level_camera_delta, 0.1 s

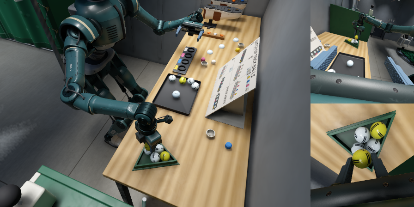R -26 702 398, 2 100 1, 58 -1 -81, 41. L 176 545 977, -38 7 -92, -93 -3 37, 110. Base. Camera 794, 0 75 67, 100 0 0

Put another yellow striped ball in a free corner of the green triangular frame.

R483510472500500502496 B500500500
